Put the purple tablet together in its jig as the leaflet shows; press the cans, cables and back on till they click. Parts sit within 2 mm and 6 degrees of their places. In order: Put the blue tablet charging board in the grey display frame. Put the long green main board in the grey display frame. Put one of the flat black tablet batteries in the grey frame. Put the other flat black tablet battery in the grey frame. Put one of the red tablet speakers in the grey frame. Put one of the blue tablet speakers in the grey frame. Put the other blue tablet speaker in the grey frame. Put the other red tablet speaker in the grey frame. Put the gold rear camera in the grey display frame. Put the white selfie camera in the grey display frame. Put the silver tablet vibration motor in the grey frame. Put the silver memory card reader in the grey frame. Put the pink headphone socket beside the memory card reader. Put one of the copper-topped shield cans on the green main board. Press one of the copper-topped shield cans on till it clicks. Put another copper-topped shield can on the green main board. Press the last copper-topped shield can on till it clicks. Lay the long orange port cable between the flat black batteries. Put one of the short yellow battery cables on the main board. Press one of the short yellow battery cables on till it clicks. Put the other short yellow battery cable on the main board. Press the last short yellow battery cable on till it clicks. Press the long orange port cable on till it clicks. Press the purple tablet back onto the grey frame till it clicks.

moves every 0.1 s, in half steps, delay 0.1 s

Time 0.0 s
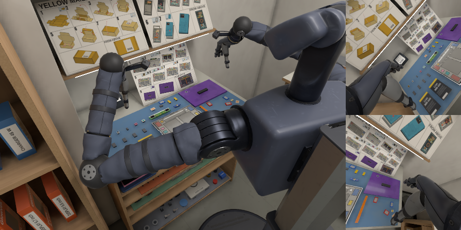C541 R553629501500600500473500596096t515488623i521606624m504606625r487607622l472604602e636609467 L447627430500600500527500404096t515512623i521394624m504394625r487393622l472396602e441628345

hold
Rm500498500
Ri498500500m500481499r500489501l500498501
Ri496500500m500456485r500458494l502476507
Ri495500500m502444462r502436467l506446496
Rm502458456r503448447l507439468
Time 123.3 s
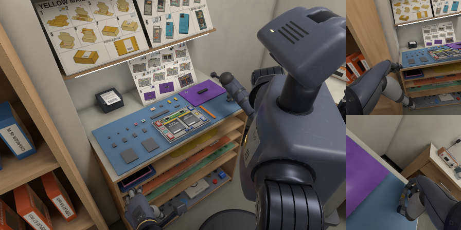C541 R577698512500600500576500565006t518531607i518561608m507543566r491540558l479541553e601680434 L475665340516583553571527436096t515512623i521394624m504394625r487393622l472396602e539674259

R479470489500484500500m500501498r499501499l500501498e511494509
R458476477500468500500e518494499
R440480466500452500500e519494491
R427482459500442500500m500501500r500501499e519494491
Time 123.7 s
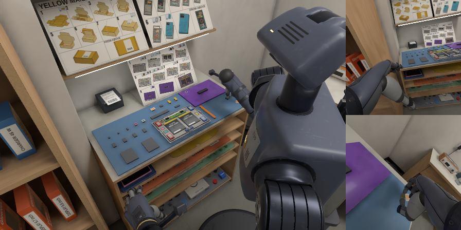C541 R572692509500600500568500574007t518531607i518561608m507544563r490541557l478542551e603679436 L475665340516583553571527436096t515512623i521394624m504394625r487393622l472396602e539674259

R423488457498438500500e522494493
R423492457498438500500e520492497
R423496457500438502500e518490501
R421500457500438502500
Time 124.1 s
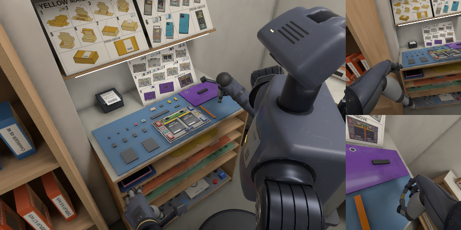C541 R556689500501600500528500596007t518531607i518561608m507545563r490542556l478542551e608677434 L475665340516583553571527436096t515512623i521394624m504394625r487393622l472396602e539674259

R421504457500438500500
R421508457498438500500
R423514457498438502500
R425516459500440502500e510486523
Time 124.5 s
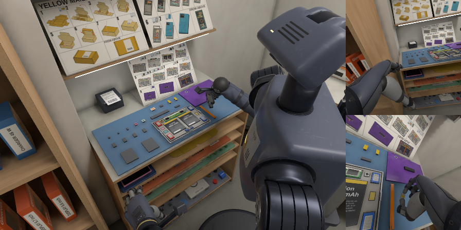C541 R536690489501600500476500597007t518531607i518561608m507545563r490542556l478542550e611675437 L475665340516583553571527436096t515512623i521394624m504394625r487393622l472396602e539674259

R440514466500452502500
R456510477498464502500
R471508488498478502500
R483504493500488502500
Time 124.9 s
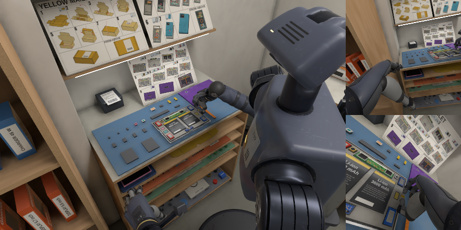C541 R525693482501600500445500584007t518531607i518561608m507545563r490542556l478542550e611673442 L475665340516583553571527436096t515512623i521394624m504394625r487393622l472396602e539674259

hold
hold
hold
hold
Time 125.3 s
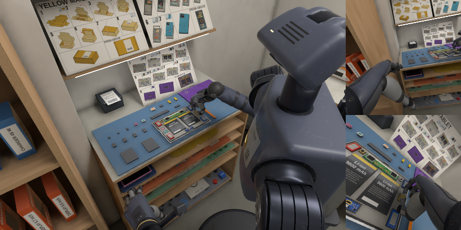C541 R523693481500600500443500582007t518531607i518561608m507545563r490542556l478542551e611673442 L475665340516583553571527436096t515512623i521394624m504394625r487393622l472396602e539674259

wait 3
R500508500500504500500
R502514500500506500500
R500514500500504500500
R500510500
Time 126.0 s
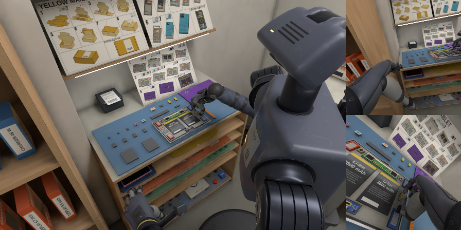C541 R523695481500600500445500583007t518531607i518561608m507545563r490542556l478542550e611674440 L475665340516583553571527436096t515512623i521394624m504394625r487393622l472396602e539674259

R500508500
R500508500t500503498i501495497r500501500
Rt500501499i500498499
R500504500t500499500i500501500r500499500
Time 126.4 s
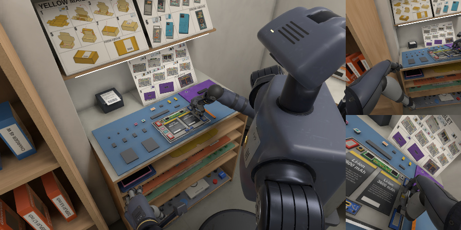C541 R523697481500600500445500584007t518531606i518562608m507545563r490542556l478542550e611674440 L475665340516583553571528436096t515512623i521394624m504394625r487393622l472396602e539674259

Rt500497500i500502500r500499500
R500502500
hold
Ri500502501
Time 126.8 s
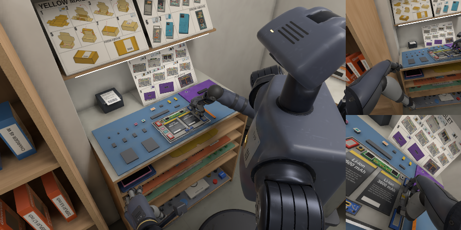C541 R523697481500600500445500584010t518529606i518563608m507545563r490542556l478542550e611674440 L475666340516583553571527436096t515512623i521394624m504394625r487393622l472396602e539674259

hold
Ri499502501
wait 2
R500494500i500501500
R496486500
R472478498t500501500i500501499m500499503r500499502l500499502
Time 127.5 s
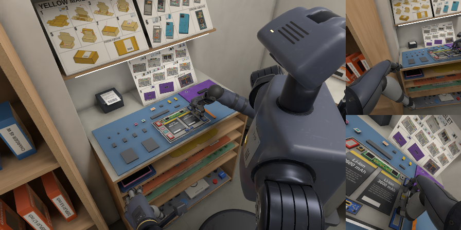C541 R523696481500600500445500584012t518528606i517565609m507545563r490542556l478542550e611674440 L475665340516583553571527436096t515512623i521394624m504394625r487393622l472396602e539674259

R445476494i500500499m500500506r500499504l500499503
R421478491m500500506l501498506
R405482491m500500506r500499506l500499503
R401484489500498500500m500499505
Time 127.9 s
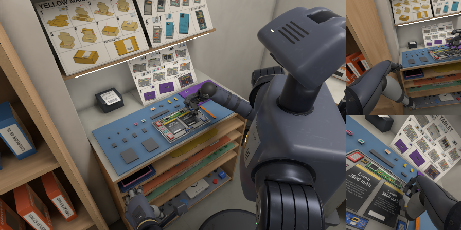C541 R513692480500600500445500584011t518529606i518565608m507545568r490541560l478541554e599676446 L475665340516583553571527436096t515512623i521394624m504394625r487393622l472396602e539674259

R401486489m500499504r500500504l500500502
R401492489500498500500r500500502e401498519
R401498489r500500502
R401502489m500500501l500500502
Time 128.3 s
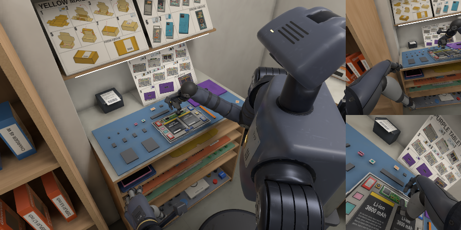C541 R488689477501600500444500583010t518529606i518565608m507544573r490540565l478540557e571677451 L475665340516583553571527436096t515512623i521394624m504394625r487393622l472396602e539674259

R401506487500498502500
R401512489
R405516489
R421514491l501499501
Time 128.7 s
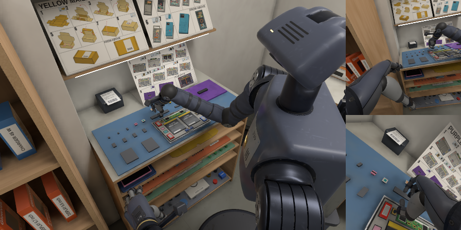C541 R466691474501600500443500582010t518529606i518565608m507543574r490540566l478540559e551675448 L475665340516583553571527436096t515512623i521394624m504394625r487393622l472396602e539674259

R441512494500498502500
R466508494
R484504497
hold
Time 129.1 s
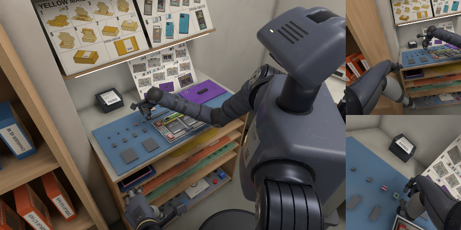C541 R455693473501600500443500582010t518529606i518565608m507543574r490540566l479539560e545674447 L475666340516583553571527436096t515512623i521394624m504394625r487393622l472396602e539674259

R498500500
hold
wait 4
R496514496
R491526493
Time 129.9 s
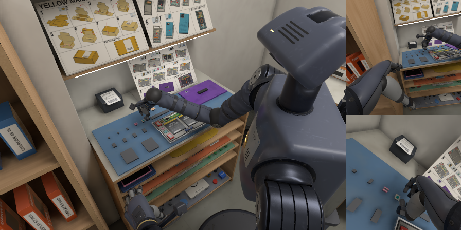C541 R454693473500600500443500582010t518529606i518565608m507543574r490540566l479539560e544673446 L475665340516583553571527436096t515512623i521394624m504394625r487393622l472396602e539674259

R493526492
R498518498
R500510500
R500504500
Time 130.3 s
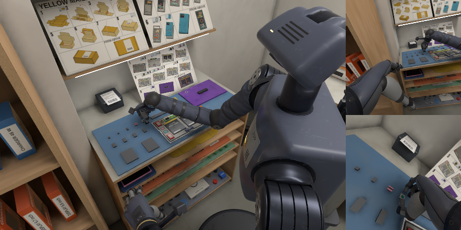C541 R453698472500600500443500582010t518529606i518565608m507543574r490540566l479539560e544674445 L475666340516583553571527436096t515512623i521394624m504394625r487393622l472396602e539674259

hold
hold
Rt499504500i500496500
Rt499505500i500495500
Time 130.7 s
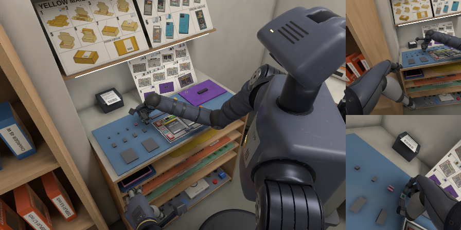C541 R453699472500600500443500582010t518529606i518565608m507543574r490540566l479539560e544674445 L475666340516583553571527436096t515512623i521394624m504394625r487393622l472396602e539674259

Ri501495500
Rt500502500i500495500
Rt500498500i500499500
Rt501499499i501498499m500500499r500501499l500500499
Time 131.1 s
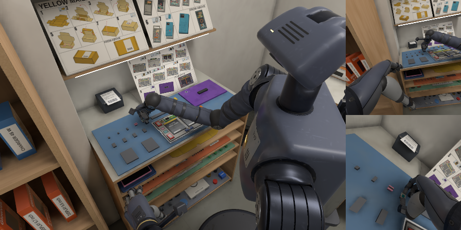C541 R453699472500600500443500582004t517533607i518560608m507543574r490540566l479539560e544674445 L475665340516583553571527436096t515512623i521394624m504394625r487393622l472396602e539674259

Rt501501498i501497498m500500497r500500497l500500498
Rt501504498i501496498l500500497
Rm500500497r500500497
Ri500495498m500500497r500500497l501500497
